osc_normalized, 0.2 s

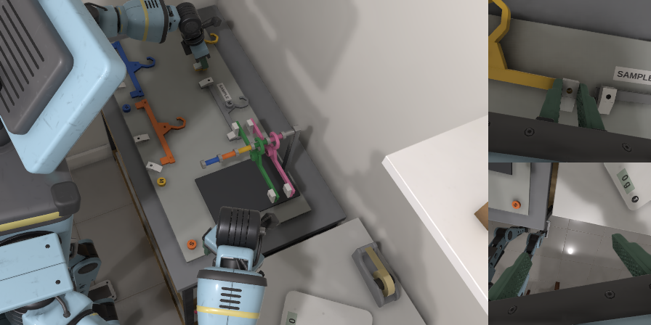R 377 -300 1081, 0 1 -100, 43 -90 -1, 110. L 631 444 836, 24 -1 -97, -7 -100 0, 20. Base. Camera 188 -583 2072, 28 43 -86, 90 -42 8

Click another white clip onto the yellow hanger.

[0.000, 0.000, 0.000, 0.000, 0.000, 0.000, -1.00, -0.105, -0.196, 0.061, -0.002, 0.003, 0.015, 0.99, 0.000, 0.000, 0.000]
